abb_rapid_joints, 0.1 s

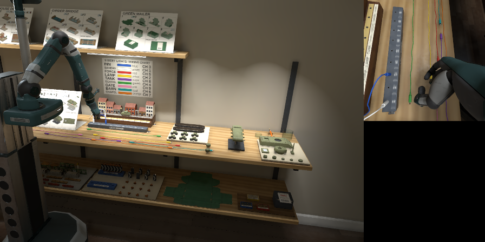R joints -64 34 126 7 106, 229 420 135, -38 55 -74, 66 -40 -63, 12, tips 18 28 106, 17 66 107, 6 44 74. Torso joints 787. Base. Camera 1107 -1372 822, -12 93 -35, 99 15 4
MoveAbsJ [-64.5,34.3,125.8,7.3,105.5], vmax, fine, tool0;
g_MoveTo 12.2;
Set_thumb [17.7,27.7,106.2];
Set_index [17.4,66.1,107.4];
Set_middle [6.3,43.7,73.8];
Set_torso [787.4];
Set_base [0.0,0.0,0.0];

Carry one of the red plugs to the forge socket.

MoveAbsJ [-62.7,37.3,119.9,19.5,116.3], vmax, fine, tool0;
g_MoveTo 12.3;
Set_thumb [17.7,27.7,106.1];
Set_index [16.8,66.5,107.5];
Set_middle [6.3,43.8,74.0];
